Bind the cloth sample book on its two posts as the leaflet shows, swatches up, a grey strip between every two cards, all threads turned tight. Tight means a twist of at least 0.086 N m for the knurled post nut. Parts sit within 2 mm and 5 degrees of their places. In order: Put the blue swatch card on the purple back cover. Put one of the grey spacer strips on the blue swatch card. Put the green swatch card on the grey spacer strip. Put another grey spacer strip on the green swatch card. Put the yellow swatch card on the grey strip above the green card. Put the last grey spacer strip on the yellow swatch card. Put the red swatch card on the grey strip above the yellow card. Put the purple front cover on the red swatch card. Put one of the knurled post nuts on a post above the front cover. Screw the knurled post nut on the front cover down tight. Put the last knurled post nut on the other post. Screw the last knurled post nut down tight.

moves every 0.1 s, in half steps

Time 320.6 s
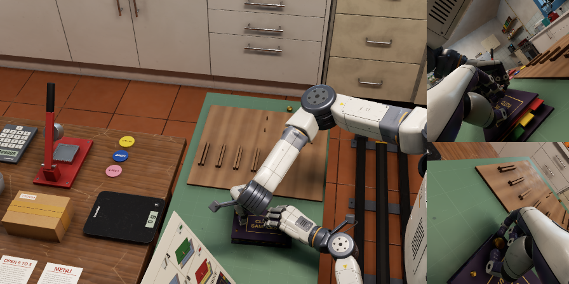C545 R504822492500600500470500595014t518527606i519566608m507545563r490543557l478542551e562751530 L529816481444571542557570457015t515467624i521438626m504438625r488437622l472435609e575812368

R498502504500392500500r500498506l501498505e554462563
R498504504500390500500i499500500m500500506r500499503l500499503
R495502503499388498500m499500506r500500502l500500502e567462560
R497502502499388498500r500500502l500500502
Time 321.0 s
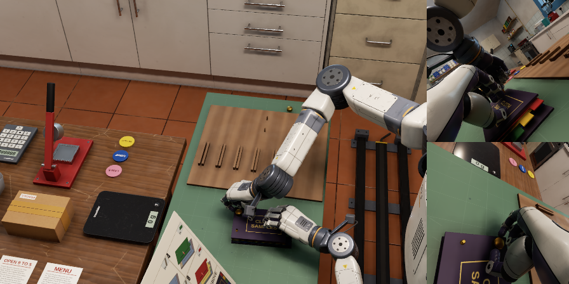C545 R504822493501600501411500546013t518527606i518567607m507544571r490541562l478539556e574744542 L529816481444571542557570457015t515467624i521438626m504438625r488437622l472435609e575812368

R496502500498392501500m500500503e555462541
R496502500497398499500r500500502
R494500501497420499500m500500501r500500502l500500502
R493500504498444501500r500500502
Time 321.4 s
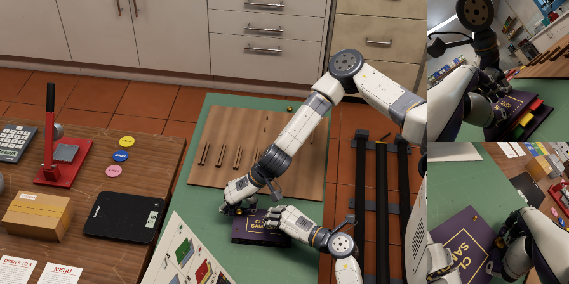C545 R504822492501600501402501478013t518527606i517567607m506544574r490540564l478539558e581736548 L529816481444571542557570457015t515467624i521438626m504438625r488437622l472435609e575812368

R495502503498458501500r500500502e491466496
R496504500497462499500l501500501
R496502500499462498500
R495502503500464500500e484472489
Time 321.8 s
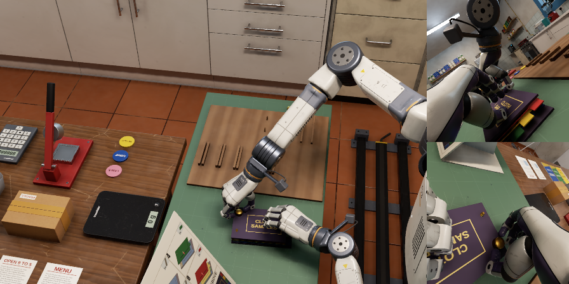C545 R503822492501600500413501451013t518527606i517567607m506544574r490540566l479539559e578728546 L529816481444571542556570457015t515468624i521438626m504438625r488437622l472435609e575812368

R495502503500462500500e500508500
R498504501500460500500
R498502501499460498500e518556510
R498502501499460498500
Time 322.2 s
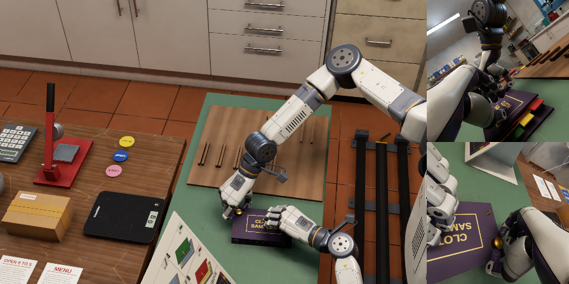C545 R503822492500600501429501430013t518527606i517567607m506544574r490540566l479539559e579733547 L529816481444571542557570457015t515468624i521438626m504438625r488437622l472435609e575812368

R497502499500460500500e511554503 Lt497524503
R497502499500450500500e501560495
R498504501500426500500e486570480
R497504499499404498500
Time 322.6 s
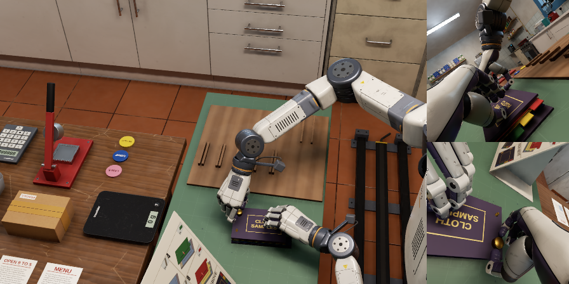C545 R503822492500600501453501412013t518527606i517567607m506544574r490540566l479539559e579746546 L529816481444571542557570457014t515467624i521438626m504438625r488437622l472435609e575813368

R496504498497390499500
R496502498499388498500
R498502497500388500500e414506423 Lt498524502
R497502499502388499500
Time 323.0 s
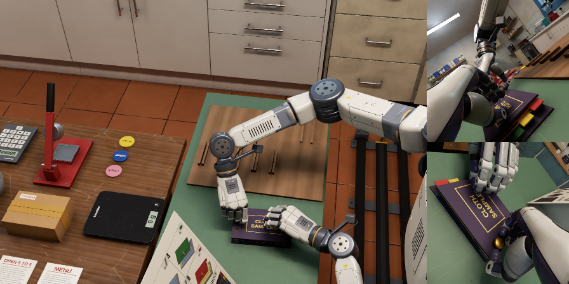C545 R503822492500600499527499404013t518527606i517567607m506544574r490540566l479539559e565751533 L529816481444571542557570457014t515467624i521438626m504438625r488437622l472435609e575812368

R498502501502388499500e423484415 Lt497525501
R498502501502394499500
R497500502503416501500
R498500504504442500500
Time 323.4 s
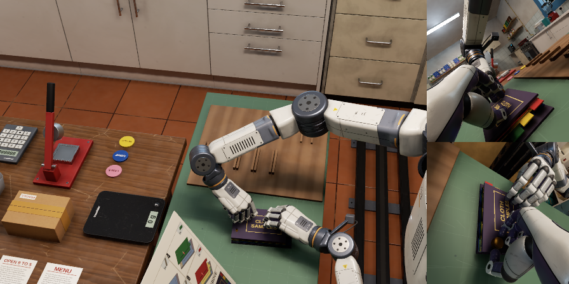C545 R504822491500600498589499454013t518527606i517567607m506544574r490540566l479539559e553749519 L529816481444571542557570457015t515467623i521438626m504438625r488437622l472435609e575812368

R498500504504470500500
hold
R497504502502498499500
Lt497524503
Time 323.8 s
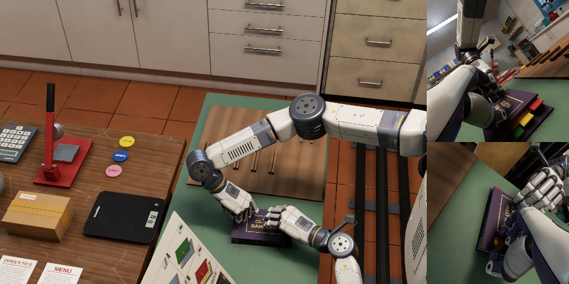C545 R504822491500600500594500466013t518527606i517567607m506544574r490540566l479539559e551749516 L529816481444571542557570457015t515468623i521438626m504438625r488437622l472435609e575812368

hold
Rt500502500i500498500
Rt500505500i501496500
R497502502500502500500i501495500
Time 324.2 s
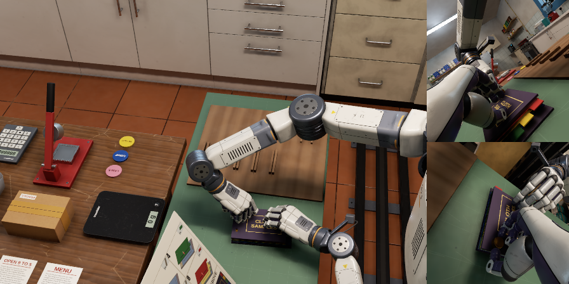C545 R503822491500600500594500466011t518528606i518565607m506544574r490540566l479539559e551749516 L529816481444571542557570457015t515467624i521438626m504438625r488437622l472435609e575812368

R497504502500504500500t500504500i501495500
Rt500499500i500498500
R498504501500504500500t500500499i500498499
Rt500504497i500495497m500500497r500500497l500500498
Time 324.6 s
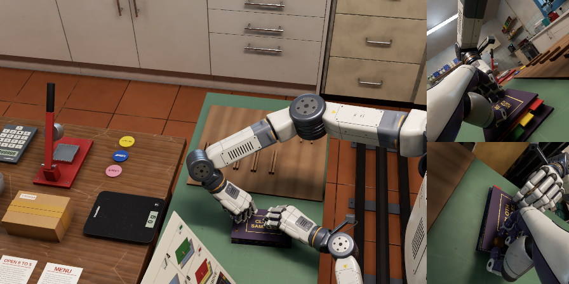C545 R503822491500600500593500464008t518530606i518562608m506544574r490540566l479539559e551749516 L529816481444571542557570457015t515467624i521438626m504438625r488437622l472435609e575812368

R497504502500520500500t500508496i501492496e506496510
R497502502500544500500t501507497m500500497l501500497
R495502503500572500500t501506498i501493498m500500497r500500497l501500497
R495502503498594501500i501494498m500500497e549504566
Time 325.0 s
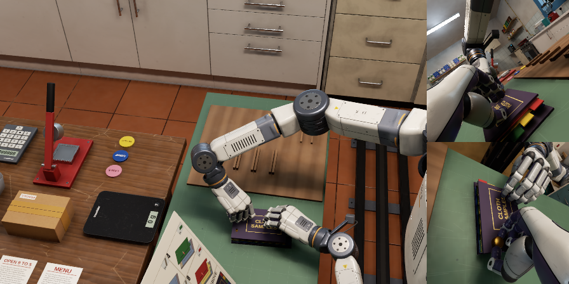C545 R503822491500600501574501432006t518531606i518562607m506544570r490540562l479539556e554750521 L529816481444571542557570457015t515467624i521438626m504438625r488437622l472435609e575812368

R495502503498608501500t501505498m500500497r500500497l500500498
R496504505498612501500t500506498i501493498m500500497r500500497l500500498
R498504504498612501500t501507497i502492497m500500497l500500498e581492580 Lt498524503
R498504504498612501500i502491496m500500497r499501497l500501498
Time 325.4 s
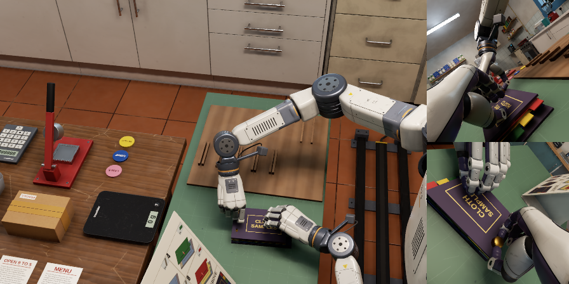C545 R503822492500600501513501401006t517532606i518562607m506544566r491540559l479539554e569749537 L529816481444571542557570457015t515467624i521438626m504438625r488437622l472435609e575812368

R498504504498606501500t501508496m500500497l500501498
R499504503498600501500m500501498e558466547 Lt498524502
R498504501500586500500m500501498r500501499l500501499e532442530
R498504501500566500500e508438514
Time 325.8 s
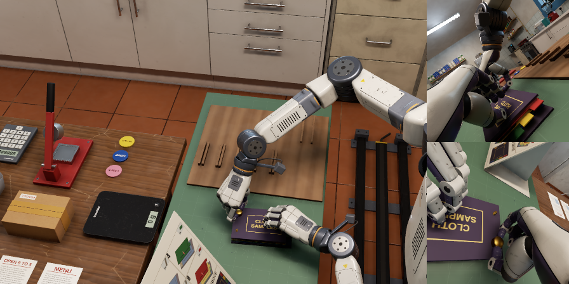C545 R503822492501600500446501416006t517532606i519561607m506544563r490541557l479540552e580742547 L529816481444571542556570457014t515467624i521438626m504438625r488437622l472435609e575812367

R497504499498548501500e495436503
R497504499501540502500r500501499l500501499
R498504501501538502500
R498504501500536500500 Lt498525502
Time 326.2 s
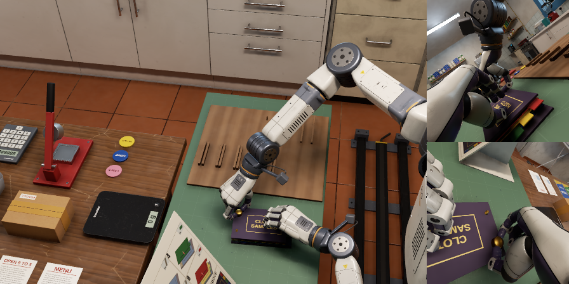C545 R503822493500600500420500440006t517532606i519561608m506545563r490542556l478542551e578730546 L529816481444571542557570457014t515467624i521438626m504438625r488437622l472435609e575812368

R499504498499538498500
R499504498502542499500
R497504499502546499500
R498504501502546499500
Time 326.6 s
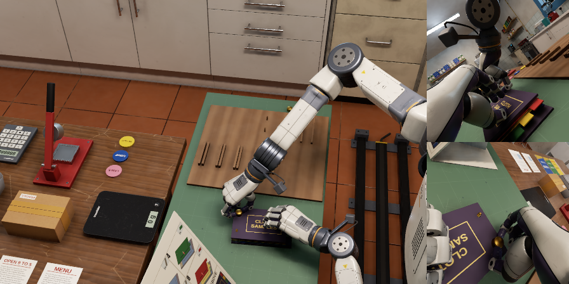C545 R503822493501600499406500466006t516532606i519561607m506545563r490542556l478542551e580731547 L529816481444571542557570457015t515467624i521438626m504438625r488437622l472435609e575812368

R498504501503548501500
R497504499503566501500
R497504499500590500500e478542483 Lt498525502
R497504499500606500500
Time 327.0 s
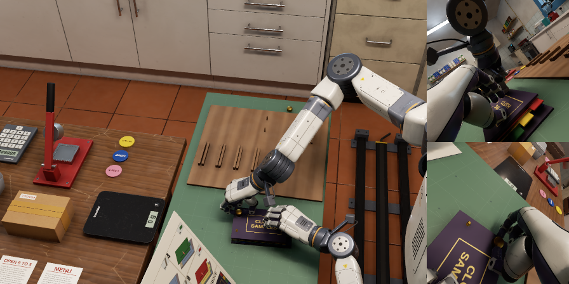C545 R504822493501600499400501508006t516532606i519561607m506545563r490542556l478542551e580740547 L529816481444571542557570457015t515467624i521438626m504438625r488437622l472435609e575812368

R497504499503612501500t503508497r500501500e440538455
R497504499503596501500
R496502500503574501500e451522457
R496502500502556499500 Lt498525503
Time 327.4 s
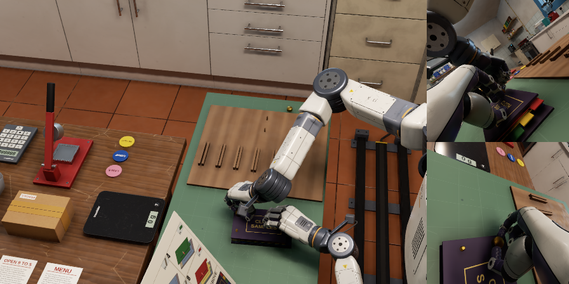C545 R504823493499600499430500572006t517532606i519561608m506545563r490543556l478542551e570746539 L529816481444571542557570457015t515468623i521438626m504438625r488437622l472435609e575812368

R496502500502550499500
R496502500501546497500
R496502500501544497500e472514470
R496502500502544499500
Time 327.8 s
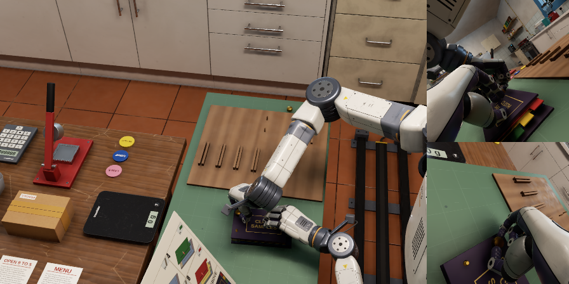C545 R504823492500600499457501590006t517532606i519561608m506545563r490543556l478542551e565749533 L529816481444571542556570457014t515467624i521438626m504438625r488437622l472435609e575812368

R496502500502544499500 L495524499
R496502500502544499500e478514471
R496502500502544499500
R496502500501544497500
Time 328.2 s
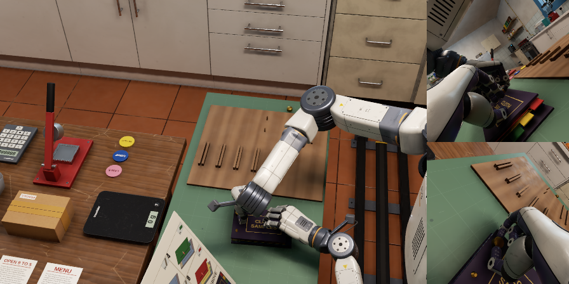C545 R504823492499600500487500599006t517532606i519561608m506545563r490543556l478542551e560752528 L529816481444571542556570457014t515467624i521438626m504438625r488437622l472435609e575812368

R496502500499544498500
R496502500500532500500
R497502502502514499500
hold
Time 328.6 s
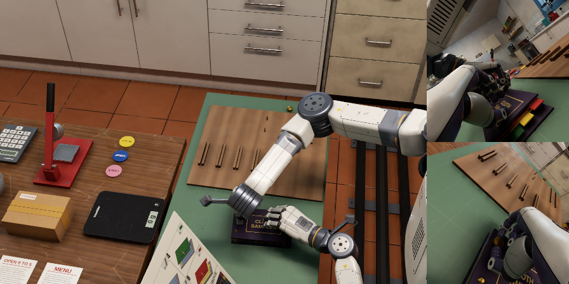C545 R504823492500600500505500600006t517532606i519561608m506545563r490543556l478542551e558755524 L529816481444571542556570457014t515467624i521438626m504438625r488437622l472435609e575812368

hold
Rt502505497i500494497
R495502503500498500500t500501499i500499499
R495500503t500498500i500501500e498492501
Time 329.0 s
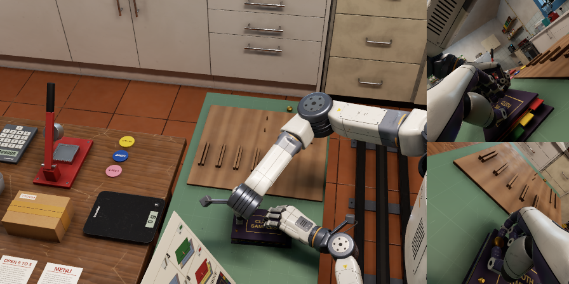C545 R504822492500600500504500600007t517531606i518562608m506545563r490543556l478542551e558755524 L529816481444571542557570457014t516467624i521438626m504438625r488437622l472435609e575812367

R497500502499492498500t500496501i501504500e501490506
R497500502499472498500t500495500i500504500e507486515
R498502504499448498500 Lt497526502
R498502504500424500500t500499500i499502500m500499504r500499502l500499501
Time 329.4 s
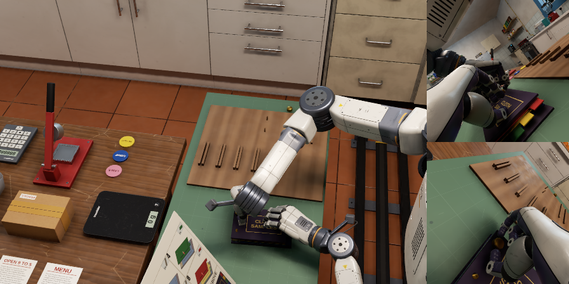C545 R504822492500600500479500598014t517526607i518566608m506545563r490543556l478542551e560752527 L529816481444571543557570457014t516467624i521438626m504438625r488437622l472435609e575812367

R498504504500406500500m500499506r500500504l501498505e544468558
R496502505500398500500m500500507r500499505l500498504
R495502503499396498500m500500506r500499503l501498504e557464559
R497502502497394499500m500500505r500497504l500499505
